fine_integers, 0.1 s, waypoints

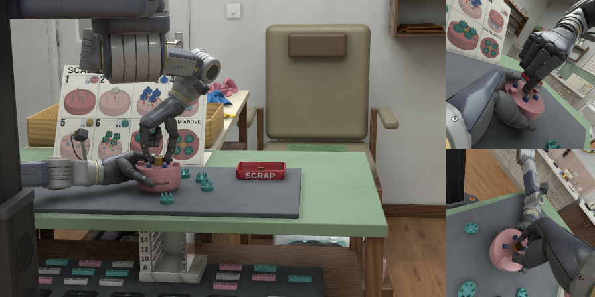R 537 -153 93, -1 0 -100, -39 92 1, 14, tips 15 26 124, 15 67 125, 7 43 74, -10 40 66, -22 39 59. L 536 -153 54, -11 -96 -25, -97 16 -20, 96, tips 15 11 123, 23 -106 124, 4 -101 126, -12 -100 123, -28 -97 106. Base. Camera -1136 -505 485, 97 12 -22, 12 -99 -1
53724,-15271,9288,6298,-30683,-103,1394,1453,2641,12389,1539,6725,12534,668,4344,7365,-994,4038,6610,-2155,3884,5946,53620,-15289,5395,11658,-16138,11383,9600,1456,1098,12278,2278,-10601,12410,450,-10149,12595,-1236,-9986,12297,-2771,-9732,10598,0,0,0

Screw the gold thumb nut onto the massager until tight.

53811,-15271,9243,6292,-30699,-130,944,1553,2991,12389,1539,6325,12534,664,4352,7384,-997,4042,6610,-2133,3879,5952,53455,-15402,4962,11675,-16115,11159,8489,1296,-119,12511,1680,-9826,12605,454,-9050,12695,-1102,-9505,12344,-2808,-9851,10494,43,52,1
